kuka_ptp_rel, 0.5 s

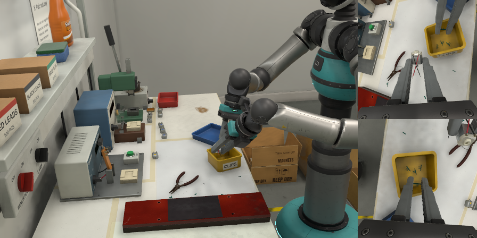R joints 48 -1 -58 88 33 -94 146, 424 129 818, 26 22 -94, 95 12 30, 15. L joints 18 55 -13 103 82 -68 116, 455 231 865, 43 -53 -73, -90 -26 -34, 20. Torso joints 190. Camera 600 1230 1411, -3 -92 -40, -100 5 -5

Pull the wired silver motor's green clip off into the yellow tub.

R: PTP_REL {A1 -1.06, A2 -0.70, A3 -0.86, A4 -4.07, A5 -1.59, A6 4.06, A7 -1.40}
R: GRIP(30.3)
L: PTP_REL {A1 0.08, A2 -0.04, A3 -0.08, A4 0.04, A5 -0.09, A6 -0.03, A7 0.09}
L: GRIP(10.2)
